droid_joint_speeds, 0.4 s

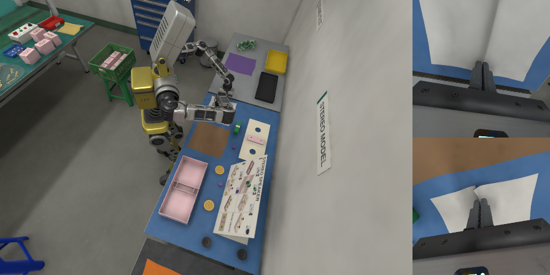R joints 84 13 -116 91 -97 63 23, 402 -20 807, 0 0 -100, -85 52 0, 2. L joints 82 25 -112 75 90 -63 -71, 503 145 806, 0 -1 -100, -85 52 -1, 2. Torso joints 435. Base. Camera 37 -858 1932, 18 51 -84, 97 -22 8

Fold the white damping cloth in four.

[0.31, 0.15, 0.16, 0.07, 0.23, 0.23, -0.19, 1.00, 0.24, -0.09, 0.16, -0.09, 0.16, -0.25, -0.06, 1.00, -0.004, 0.000, 0.000, 0.000]
